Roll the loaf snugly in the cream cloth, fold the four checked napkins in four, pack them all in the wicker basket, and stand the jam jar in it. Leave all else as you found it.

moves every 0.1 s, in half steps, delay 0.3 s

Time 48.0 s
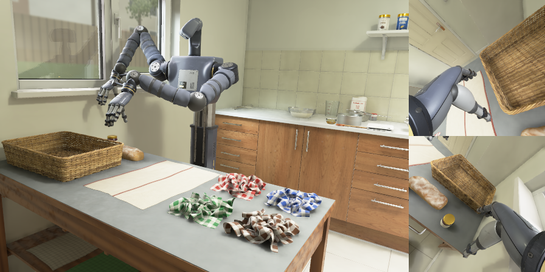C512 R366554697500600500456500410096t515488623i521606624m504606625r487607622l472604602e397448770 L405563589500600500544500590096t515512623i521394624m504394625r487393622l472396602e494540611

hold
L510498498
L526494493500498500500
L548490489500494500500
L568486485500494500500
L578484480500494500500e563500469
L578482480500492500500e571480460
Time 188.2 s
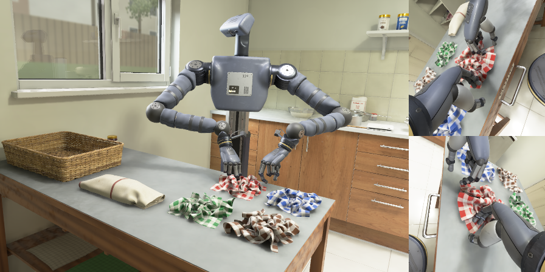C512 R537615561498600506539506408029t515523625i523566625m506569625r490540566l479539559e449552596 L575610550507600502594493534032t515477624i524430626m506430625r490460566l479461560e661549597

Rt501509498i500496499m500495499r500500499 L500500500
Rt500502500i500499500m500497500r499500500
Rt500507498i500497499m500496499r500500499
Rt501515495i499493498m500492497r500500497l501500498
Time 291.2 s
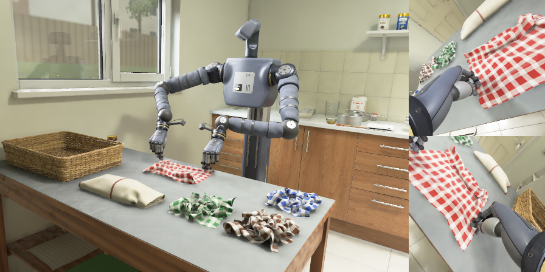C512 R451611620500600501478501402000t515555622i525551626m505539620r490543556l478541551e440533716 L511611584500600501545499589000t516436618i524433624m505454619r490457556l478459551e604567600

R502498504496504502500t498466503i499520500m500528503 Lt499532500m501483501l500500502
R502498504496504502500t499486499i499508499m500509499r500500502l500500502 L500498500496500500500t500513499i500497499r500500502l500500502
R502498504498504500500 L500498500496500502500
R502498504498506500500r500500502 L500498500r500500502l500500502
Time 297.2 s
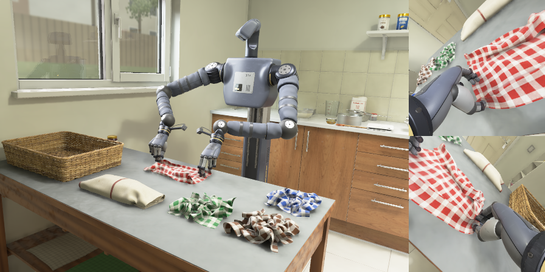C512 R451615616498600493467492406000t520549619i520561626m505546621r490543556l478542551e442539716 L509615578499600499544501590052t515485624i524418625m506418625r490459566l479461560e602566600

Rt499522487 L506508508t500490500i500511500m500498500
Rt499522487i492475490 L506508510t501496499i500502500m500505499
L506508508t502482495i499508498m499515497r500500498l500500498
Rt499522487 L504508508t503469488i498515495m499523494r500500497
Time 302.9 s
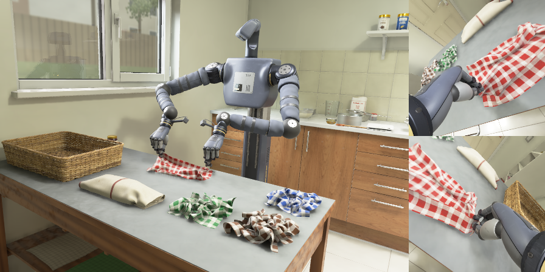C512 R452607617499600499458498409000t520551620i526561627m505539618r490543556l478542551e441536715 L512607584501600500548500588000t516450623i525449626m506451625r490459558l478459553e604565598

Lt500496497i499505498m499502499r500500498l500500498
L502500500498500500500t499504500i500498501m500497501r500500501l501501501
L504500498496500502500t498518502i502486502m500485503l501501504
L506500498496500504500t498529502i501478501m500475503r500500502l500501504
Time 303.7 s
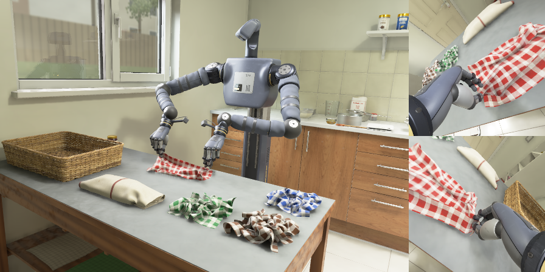C512 R452607617499600499458498409000t520551620i526561627m505539618r490543556l478542551e441536715 L512607584499600498548503588022t513471623i526434627m504434626r490459562l479461557e606565598

Lr500500502
Li499500500r500500502
L500500500m500500499
Lt501499500m501501499r500501501
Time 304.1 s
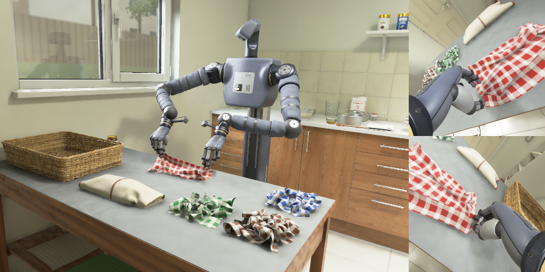C512 R452607617499600499458498409000t520551620i526561627m505539618r490543556l478542551e441536715 L513607584498600497548503588040t514481624i525426626m505426626r490459564l479461559e606566598

L498502500
Li499501500
L500502500
L502504500
L502508500
L500514500
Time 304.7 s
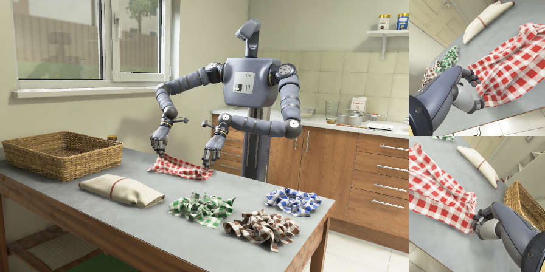C512 R452607617499600499458498409000t520551620i526561627m505539618r490543556l478542551e441536715 L513608584498600497548503588039t515480624i524426626m507427625r490460566l479461560e606566598

L500518502
L500518502
L500518500
L500518500
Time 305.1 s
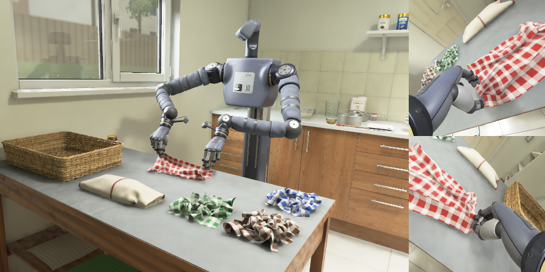C512 R452607617499600499458498409000t520551620i526561627m505539618r490543556l478542551e441536715 L513609584498600497548503588038t515480624i523427626m507427625r490460566l479461560e607566599

L500516500
L500512500
L500508500
L500506500
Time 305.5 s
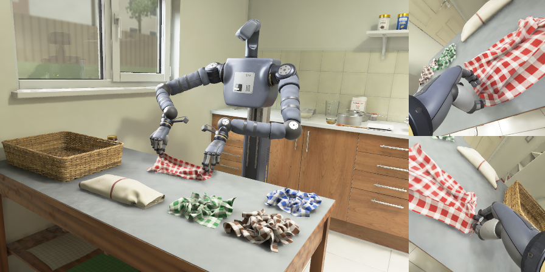C512 R452607617499600499458498409000t520551620i526561627m505539618r490543556l478542551e441536715 L513613584498600497548503588038t515480624i523427626m507427625r490460566l479461560e607567600

L500504500
hold
hold
R502500502498502502500 L502502502496500502500t501500501
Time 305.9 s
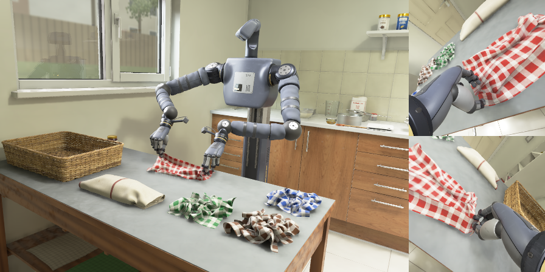C512 R452607617499600499458498409000t520551620i526561627m505539618r490543556l478542551e441536715 L513615584498600497548503588038t515480624i523427626m507427625r490460566l479461560e607568601

R504500504494504502500 L502500502490500504500
R504500508490506504500 L504500504486500506500t501499501
R506500510488506506500 L504500504482500508500
R506500510488506506500 L504500504480500510500
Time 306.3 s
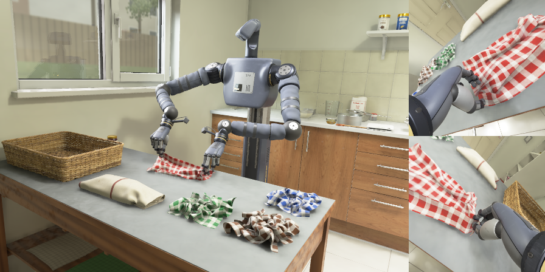C512 R453607618498600497457497410000t520551620i526561627m505539618r490543556l478542551e441536715 L513615584497600495548506588038t515480624i523427626m507427625r490460566l479461560e607568601

R506500508488506506500 L504500504480500510500e514506506
R506500508490506504500 L506500504484500508500
R506500508492504502500 L506502506488500506500
R506502510496502502500 L508502508t501500499
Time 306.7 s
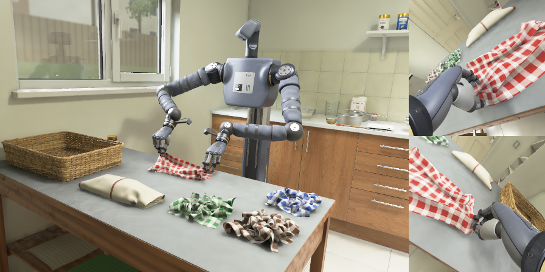C512 R454607619494599489454487412000t520551620i526561627m505539618r490543556l478542551e442539719 L513614584491598483547520586038t515480625i523427626m507427625r490460566l479461560e610569603

R508502512 L510502510
R508502512 L510502512t500502500
R508502512 L510502514t499503500
R508502512 L510500514
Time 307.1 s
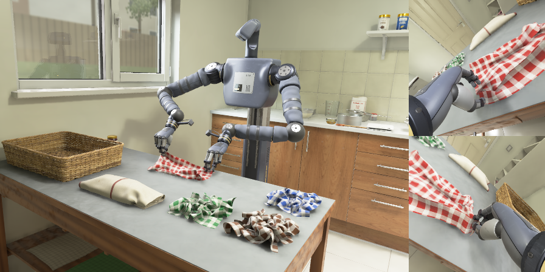C512 R455607621491598485452482414000t520551620i526561627m505539618r490543556l478542551e443541722 L514614585487596476546527584036t516478624i523427626m507427625r490460566l479461560e612570604

R508502512 L510500512
R508502512 L510500512t499504501
R508502512 L508500512
R508502512 L506496510
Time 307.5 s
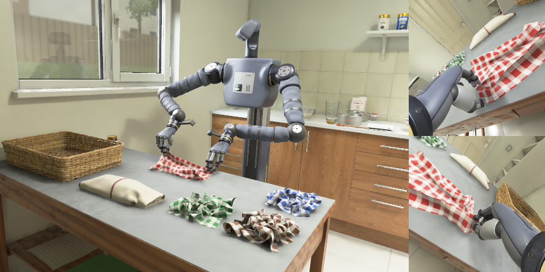C512 R457607624491598485452482414000t520551620i526561627m505539618r490543556l478542551e443541724 L516614588487596476546527584037t516478624i523427626m507427625r490460566l479461560e614571605

R508502514 L506490506
R508504514 L502480502
R510506514 L498474498t500499500
R510506514 L494476494
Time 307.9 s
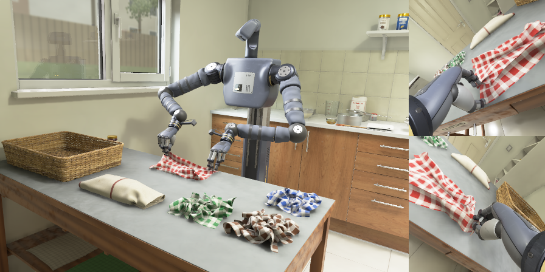C512 R458608626491598485452482414000t520551620i526561627m505539618r490543556l478542551e443541726 L518613590487596476546527584038t515480625i523427626m507427625r490460566l479461560e615572605

R508506512 L492482490e490490488
R508506510 L488490484
R508506510 L486494478
R506504508 L488496482
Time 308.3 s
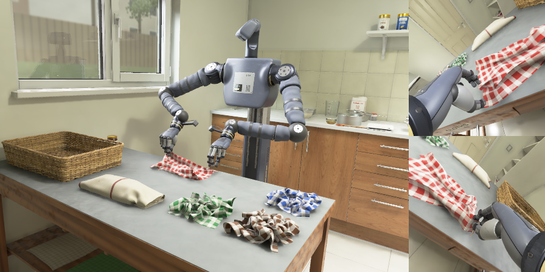C512 R460609629491598485452482414000t520551620i526561627m505539618r490543556l478542551e444542728 L517608590487596476546527584039t515481625i523427626m507427625r490460566l479461560e615571604

R502502506 L492498488
L496500494
hold
hold
